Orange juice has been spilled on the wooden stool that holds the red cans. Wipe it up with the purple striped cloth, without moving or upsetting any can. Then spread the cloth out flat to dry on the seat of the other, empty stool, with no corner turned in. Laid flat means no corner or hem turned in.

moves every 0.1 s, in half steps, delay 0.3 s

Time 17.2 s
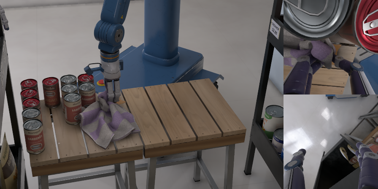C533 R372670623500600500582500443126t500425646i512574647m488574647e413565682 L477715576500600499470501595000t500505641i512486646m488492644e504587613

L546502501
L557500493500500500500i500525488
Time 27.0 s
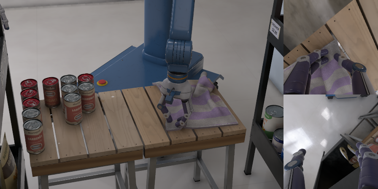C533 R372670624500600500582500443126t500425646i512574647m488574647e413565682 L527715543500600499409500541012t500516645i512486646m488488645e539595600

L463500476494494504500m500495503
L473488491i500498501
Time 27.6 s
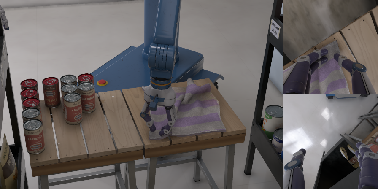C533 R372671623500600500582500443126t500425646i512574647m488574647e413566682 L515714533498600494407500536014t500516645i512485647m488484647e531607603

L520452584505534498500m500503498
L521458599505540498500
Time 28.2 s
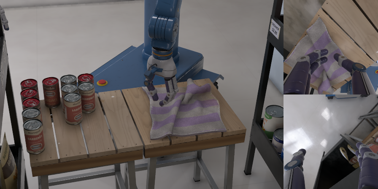C533 R372671623500600501582500443126t500425646i512574647m488574647e413566682 L517699554499600499423500564014t500516645i512485646m488485647e537577602

L527500615507546495500
L527502613509546496500
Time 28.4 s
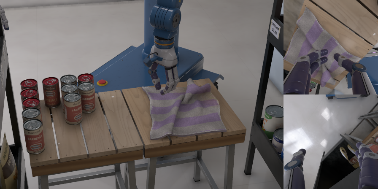C533 R372670623500600500582500443126t500425646i512574647m488574647e413566682 L520697569500600500438500579014t500516645i512485646m488485647e544566604

L522500583506534496500
L516498540504514497500
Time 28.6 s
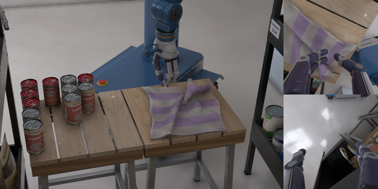C533 R372670623500600500582500443126t500425646i512574647m488574647e413566682 L521697578500600501449499586014t500516645i512485646m488485647e545565605

hold
hold
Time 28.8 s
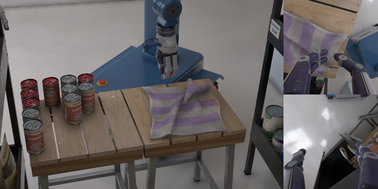C533 R372670623500600500582500443126t500425646i512574647m488574647e413566682 L523698589502600504463497593014t500516645i512485646m488485647e547563605

hold
hold
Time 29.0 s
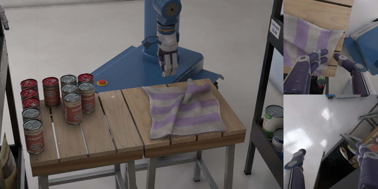C533 R372670623500600500582500443126t500425646i512574647m488574647e413565682 L523698590503600505466496594014t500516645i512485646m488485647e547562605

L493518505504504497500
L475542501509508496500
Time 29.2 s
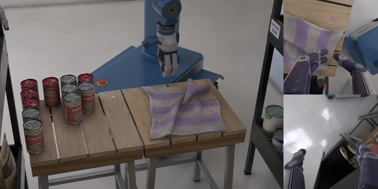C533 R372671623500600500582500443126t500425646i512574647m488574647e413565682 L523698590503600505466496594014t500516645i512485646m488485647e547563605

L469552500510510498500
L470552501508508502500
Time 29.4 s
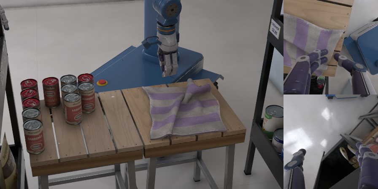C533 R373670624500600500582500443126t500425646i512574647m488574647e413565682 L522699590504600506467495594014t500516645i512485646m488485647e544564605

L479552501508506506500
L483548498506504510500
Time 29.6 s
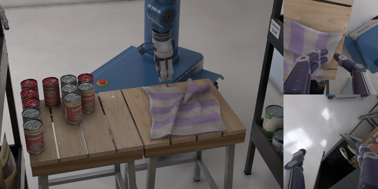C533 R372670623500600500582500443126t500425646i512574647m488574647e413565682 L519704590505599510470493595014t500516645i512485646m488485647e538566605

L466530492500502509500
L447508482493500505500
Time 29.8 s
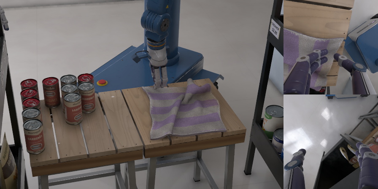C533 R372671623500600500582500443126t500425646i512574647m488574647e413565682 L516710590505599513472489596014t500516645i512485646m488485647e531572604

L435502478489500503500i500497502
L433502477489500503500i500496502
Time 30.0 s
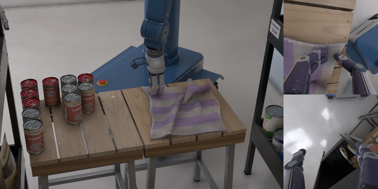C533 R372670623500600500582500443126t500425646i512574647m488574647e413565682 L513715589502599515474486596013t500516645i512487645m488486646e528578604

L435502478490500502500i500495503m500497502
L435502478490500502500m500496502
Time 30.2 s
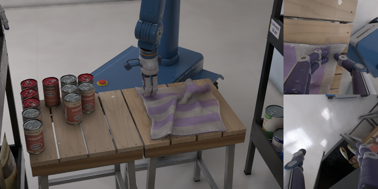C533 R372670624500600500582500443126t500425646i512574647m488574647e413565682 L506715587500599511474489596011t500516645i512488645m488487645e524579605

L435502478491498500500i500495503
L436504476493498501500i500495502m500496502
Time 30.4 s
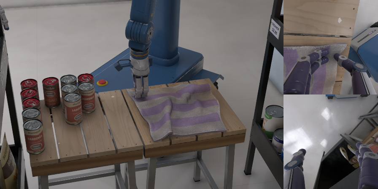C533 R372670624500600500582500443126t500425646i512574647m488574647e413565682 L499715584500600508475493596011t500516645i512488645m488487645e518580607

L441504479493500501500i500495502m500496502
L444504482i500495502
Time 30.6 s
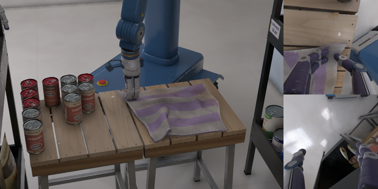C533 R372670624500600500582500443126t500425646i512574647m488574647e413565682 L492715581500600504475496597012t500516645i512487646m488487646e512581609

L454504490i500495502
L462504499m500496501
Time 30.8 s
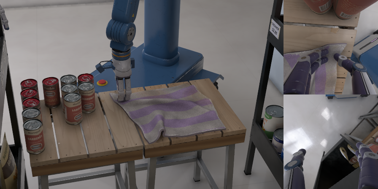C533 R372670624500600500582500443126t500425646i512574647m488574647e413565682 L485715578500600502474498597013t500516645i512486646m488486646e508583611

L474504511
L484504523
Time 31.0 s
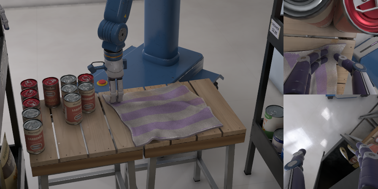C533 R372670624500600500582500443126t500425646i512574647m488574647e413565682 L479715577500600500475500597013t500516645i512485647m488485647e505585613

L491504531t500501501i500498501
L495500536m500500501
